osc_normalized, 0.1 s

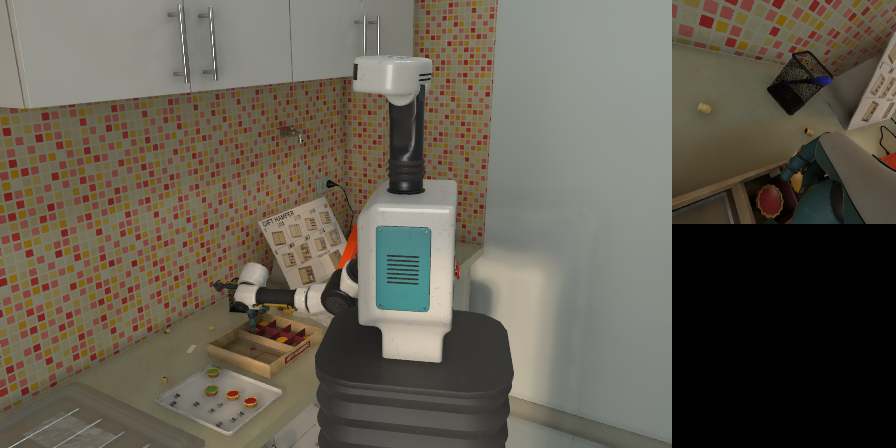R 500 -525 43, 0 0 -100, 32 -95 0, 27, tips 14 18 124, 15 77 126, 7 44 67, -10 41 60, -21 40 55. Base. Camera -94 1020 860, 20 -94 -29, -98 -20 -2

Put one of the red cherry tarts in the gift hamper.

[0.002, -0.001, 0.040, 0.000, 0.000, 0.000, 0.36, 0.001, -0.020, 0.000, 0.000, 0.025, -0.005, 0.000, 0.000, 0.019, 0.001, -0.001, 0.009, 0.000, 0.000, 0.008, 0.000, 0.000, 0.000]
